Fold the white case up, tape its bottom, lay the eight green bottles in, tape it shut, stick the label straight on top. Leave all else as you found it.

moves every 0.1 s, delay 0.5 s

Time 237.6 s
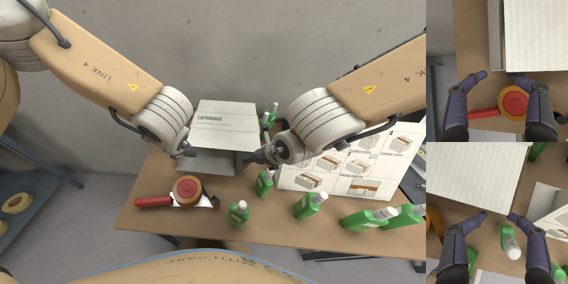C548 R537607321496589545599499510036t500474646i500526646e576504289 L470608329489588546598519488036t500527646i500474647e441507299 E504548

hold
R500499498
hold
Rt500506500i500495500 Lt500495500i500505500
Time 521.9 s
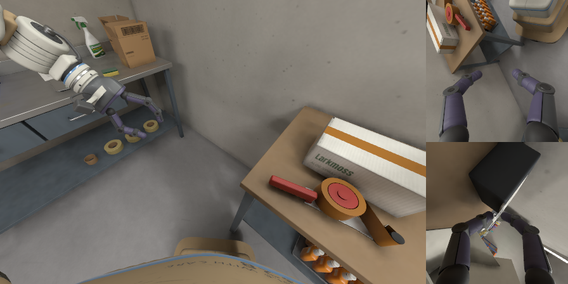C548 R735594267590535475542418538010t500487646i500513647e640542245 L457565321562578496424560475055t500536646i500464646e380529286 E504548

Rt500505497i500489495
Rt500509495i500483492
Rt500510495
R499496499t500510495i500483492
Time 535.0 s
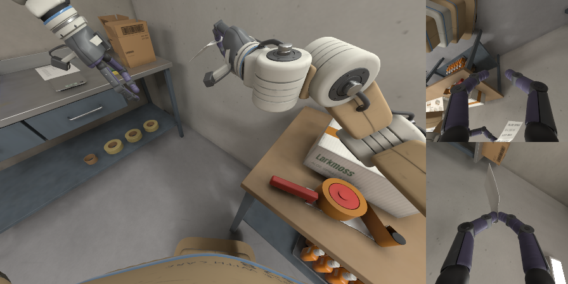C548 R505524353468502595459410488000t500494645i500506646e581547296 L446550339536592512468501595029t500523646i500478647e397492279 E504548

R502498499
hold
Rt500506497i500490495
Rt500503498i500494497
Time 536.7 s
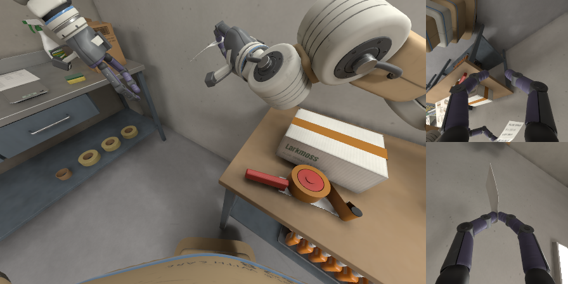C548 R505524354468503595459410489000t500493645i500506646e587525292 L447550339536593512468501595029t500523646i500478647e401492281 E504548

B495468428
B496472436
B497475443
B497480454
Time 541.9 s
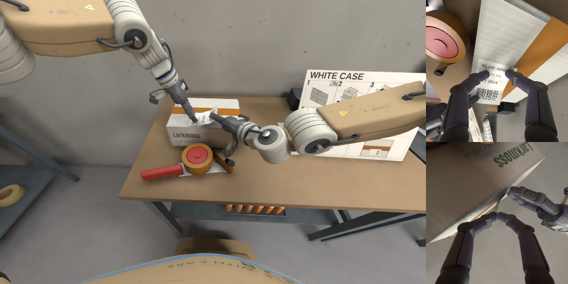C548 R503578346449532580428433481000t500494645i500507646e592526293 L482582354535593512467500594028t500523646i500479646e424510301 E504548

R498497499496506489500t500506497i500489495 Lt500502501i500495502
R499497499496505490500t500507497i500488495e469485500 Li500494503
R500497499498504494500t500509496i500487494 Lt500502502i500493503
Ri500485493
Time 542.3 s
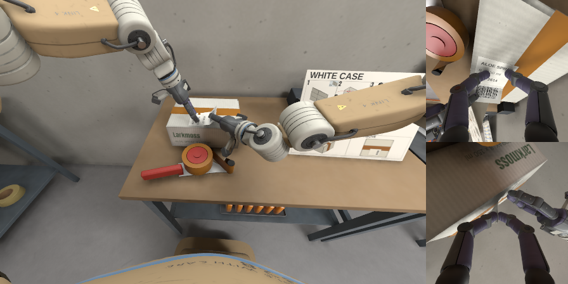C548 R502578346453539579423438485000t500494645i500507646e586523294 L484582354535593513467499594026t500522645i500480645e425510301 E504548

Rt500508496i500488494 Li500492503
Rt500504498i500492497 Li500491503
Rt500503499i500494498 Lt500503501
Li500491503
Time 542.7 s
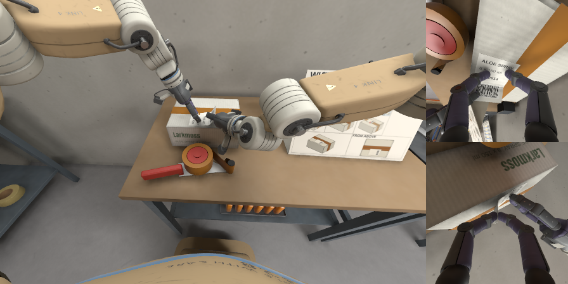C548 R502578346464549580414449493000t500494645i500506646e576517294 L485582354535593513467499594026t500523645i500480646e426510301 E504548

R502499499 Lt500503501i500490503
hold
Lt500503501i500489503
hold
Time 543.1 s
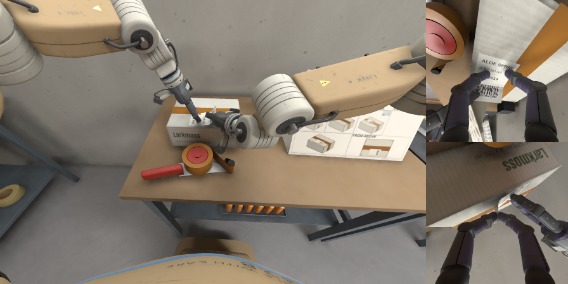C548 R502578346466549580414450494000t500494645i500506646e575517294 L485582354535593513467499594027t500523646i500480646e426510301 E504548

Li500488503
hold
Rt500502499i500497499 L503507498t500504501i500487503
Rt500499500i500499500 L503508497
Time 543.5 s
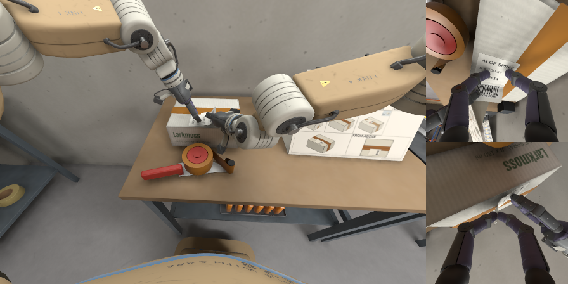C548 R502578346466549580414450494000t500494646i500507647e575517294 L486582354535593513467499594027t500523646i500480646e426510301 E504548

Rt500498500i500502500 Li500487503
Rt500496500i500504500 Li500486503
Rt500489500i500511500 L502508498
Rt500486500i500511500 Li500485503
R502499499t500488500
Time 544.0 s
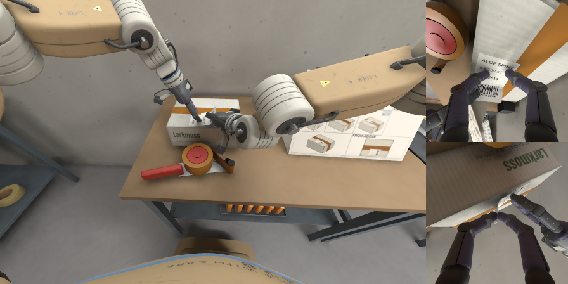C548 R502578346466549580414450494000t500493646i500507647e575517294 L486582355535593513467499594028t500523646i500479646e426510301 E504548

R503499499t500491500 Li500485504
R505498498 Lt500505502
R507498498t500497500 Li500485504
R508498498t500498500 Lt500506502
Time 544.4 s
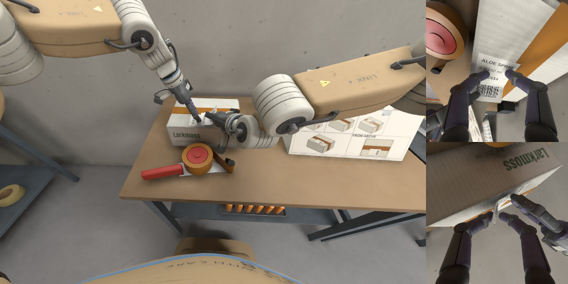C548 R502578346466549580414450494015t500483646i500515647e575517294 L486582355535593513467499594028t500523646i500478646e426510301 E504548

R506498498t500503500
R504499499t500505500 Li500485504
R504499499
R504499498
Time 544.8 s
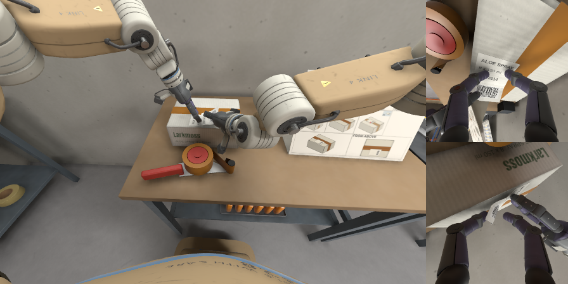C548 R503578346466549580414450494027t500476646i500519647e576517294 L486582355536593513467500594029t500523646i500477646e427510301 E504548

R505499498
R506498499
R506498499
R507498499
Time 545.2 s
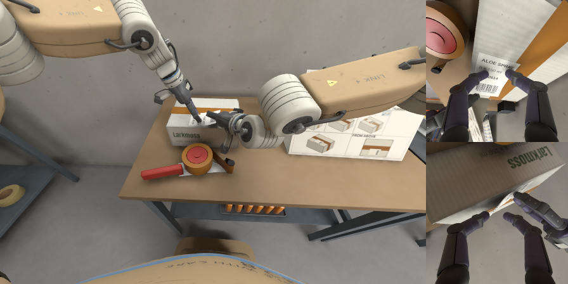C548 R505578346466549580414450494023t500480646i500519647e578517294 L486582355536593513467500594030t500523646i500477646e426510301 E504548

R508498498
R507498498
R504498499
hold
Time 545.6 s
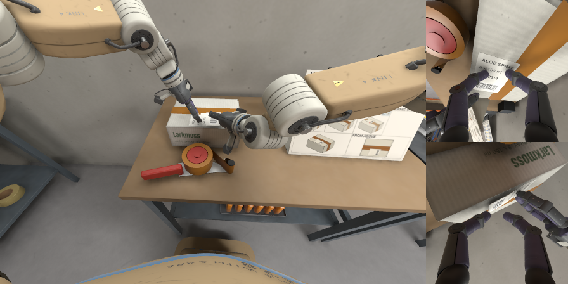C548 R507578346466549580414450494022t500480646i500519647e580517294 L486582355536593513467500594030t500523646i500477646e426510301 E504548

hold
hold
R508500499497505503500 L501506497t500506501
R516502500494510506500 L502504497
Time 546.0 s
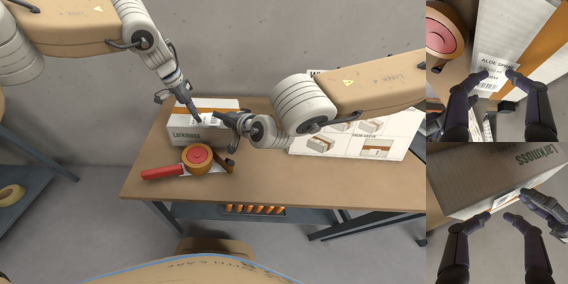C548 R509577346466549580414450494022t500480646i500519647e583517293 L486582355536593513467500594030t500523646i500477646e426510301 E504548

R518503501493512507500 L505504498t500505501
R517504501492512507500 L510504500
R513504501492512507500 L516505501t500501500
R508503500493511505500e493496500 L521505501t500496499i500503500
R504503500495507503500 L522505500t500490497i500514496
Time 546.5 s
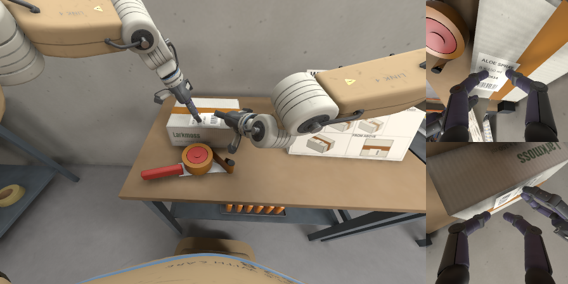C548 R512578346469551580416446502022t500480646i500519647e583517293 L486582354536593512467500594033t500526646i500477647e427510301 E504548

R502503499 L522505500t500486496i500521494
L522504499
Rt500495502 L522502497t500495499i500506498
Rt500493503 L520501496t500509504i500486504
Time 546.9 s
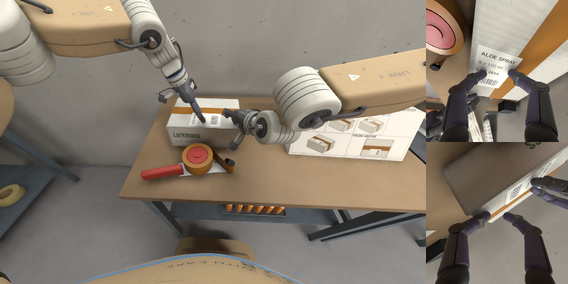C548 R518580347477557579423440521021t500482645i500519647e583517293 L491582355535593512467501594038t500527647i500473647e433511302 E504548

Rt500492503 L517501495t500512505
Rt500491503 L511501493t500514505
Rt500491503 L506502492t500511503i500492502
Rt500490503 L501503491t500509502
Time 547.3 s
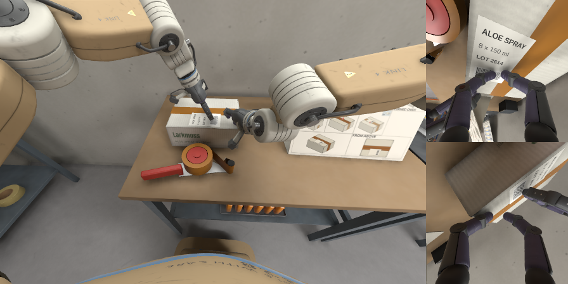C548 R518581346479559578424439525018t500485644i500519647e581516293 L499583355535593512467500594005t500514642i500492642e441512301 E504548

L497504490i500495502
Rt500489503 L489504493
Rt500488503 L481504495t500501501
Rt500487503 L476504498t500499500
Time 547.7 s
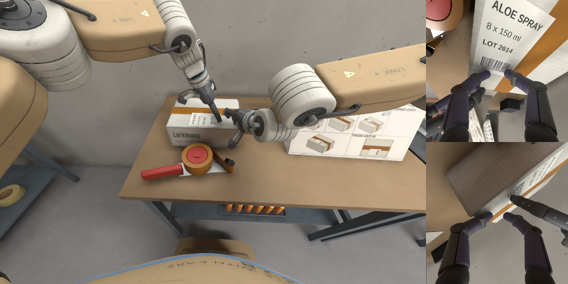C548 R518581347479558578424439525019t500484645i500519647e581517293 L504582354535593513467499594028t500524646i500479646e444512301 E504548

R500502499 L473504499t500498500e480497500
Rt500486504 L473505499t500497500e480498500
L472505500t500497500
Rt500486504 L472505500
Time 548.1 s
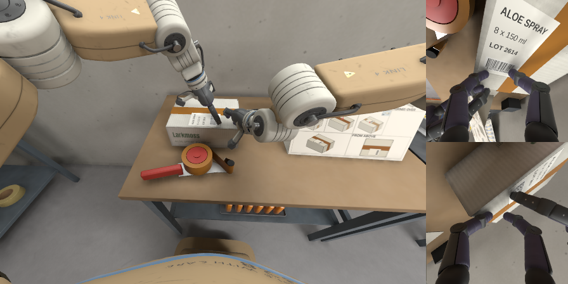C548 R518581347479558578425439525019t500484645i500519647e581517293 L501582352536592513467499594036t500529647i500477647e438511301 E504548

Rt500485503 L473505500t500499500i500500501
L474504501i500501500
L477505501t500500499
Rt500484504 L484504503i500502500
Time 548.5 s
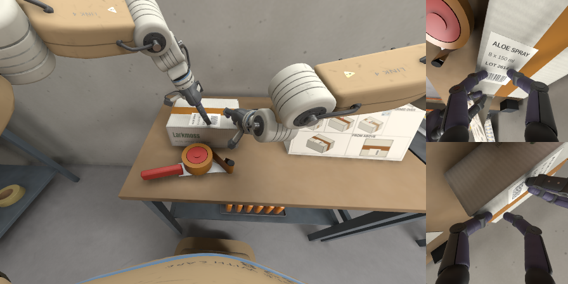C548 R518580347479558579425439525020t500483645i500519647e581517294 L491582352536592513467500594034t500525647i500475647e429510301 E504548

L490504506
L496504508i500502501
R501502499t500484503 L499503508501500501500i500504500
R502497499t500484503 L500500505i500507500
